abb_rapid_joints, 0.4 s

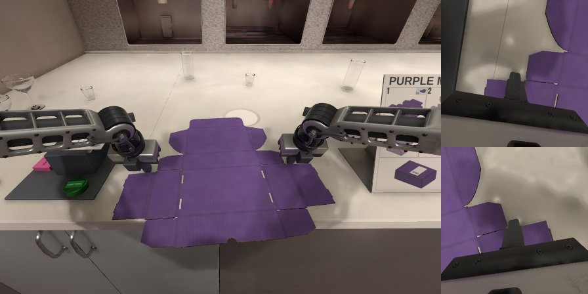R joints 89 40 -107 85 -110 57 -125, 587 -224 16, 42 -1 -91, -2 -100 0, 0. L joints 91 41 -108 90 -108 59 -124, 559 206 15, 36 0 -93, -1 -100 0, 0. Torso joints 396. Base. Head -1 38. Camera 126 -1 432, 79 -1 -62, -2 -100 0
T_ROB_R: MoveAbsJ [89.2,40.3,-106.8,84.8,-110.1,56.6,-125.3], vmax, fine, tool0;
T_ROB_R: g_MoveTo 0.0;
T_ROB_L: MoveAbsJ [90.5,40.5,-107.8,89.6,-107.6,59.4,-124.2], vmax, fine, tool0;
T_ROB_L: g_MoveTo 0.0;
Set_torso [396.3];
Set_base [0.0,0.0,0.0];
Set_head [-0.9,38.2];

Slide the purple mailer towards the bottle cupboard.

T_ROB_R: MoveAbsJ [90.4,43.4,-107.0,92.7,-107.1,62.0,-123.3], vmax, fine, tool0;
T_ROB_R: g_MoveTo 0.1;
T_ROB_L: MoveAbsJ [91.7,45.3,-108.1,98.5,-104.5,64.5,-122.5], vmax, fine, tool0;
T_ROB_L: g_MoveTo 0.1;
